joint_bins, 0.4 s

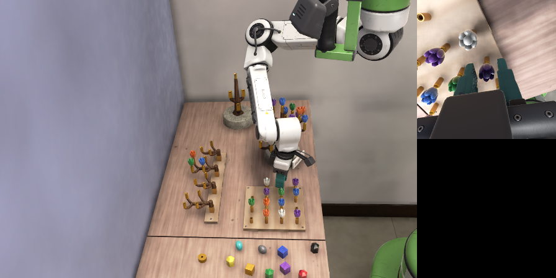R joints 13 85 -133 119 -125 59 -61, 570 165 64, 10 0 -100, 3 -100 0, 32. Torso joints 528. Base. Camera 246 1300 1149, 37 -71 -60, -92 -39 -10

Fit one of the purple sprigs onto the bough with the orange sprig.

128 128 128 128 128 128 128 0 128 128 128 128
